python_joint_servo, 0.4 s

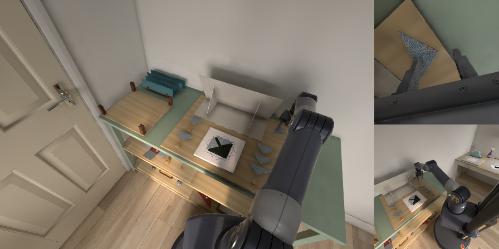R joints 29 80 25 0 75 13, 645 -326 34, -1 0 -100, -67 -74 0, 56. Torso joints 528. Base. Head 5 49. Camera 20 160 752, 66 6 -75, 9 -100 0
arm.servo_j([0.507, 1.403, 0.431, -0.003, 1.315, 0.232])
arm.gripper.move(0.056)
torso.move(0.528)
base.move(0.000, 0.000, 0.000)
head.move(0.095, 0.849)

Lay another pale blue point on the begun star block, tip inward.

arm.servo_j([0.494, 1.438, 0.356, -0.003, 1.354, 0.245])
base.move(0.000, 0.000, -0.001)
head.move(0.093, 0.849)
